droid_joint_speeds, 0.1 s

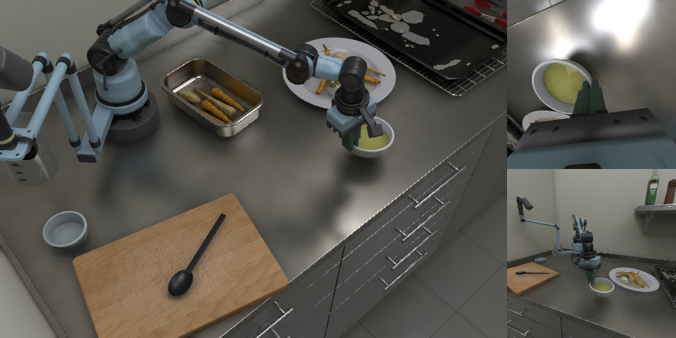R joints 13 52 109 7 86 -144, 541 -104 71, 10 9 -99, -76 -64 -14, 4. Camera 404 -938 942, -6 65 -76, 100 8 -1

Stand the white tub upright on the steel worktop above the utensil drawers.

[0.08, 0.30, 0.13, 0.01, 0.01, -0.08, 1.00]
